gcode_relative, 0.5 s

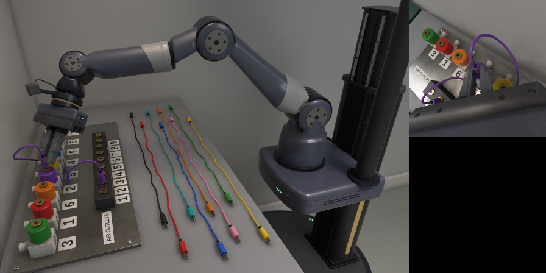R 775 40 98, 42 50 -76, 77 -64 0, 11. Base. Camera 625 751 498, -27 -84 -48, -95 31 0

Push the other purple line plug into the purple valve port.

G91 G1 X-0.1 Y0.7 Z-5.5 A0.0 B0.0 C0.0 S0.0
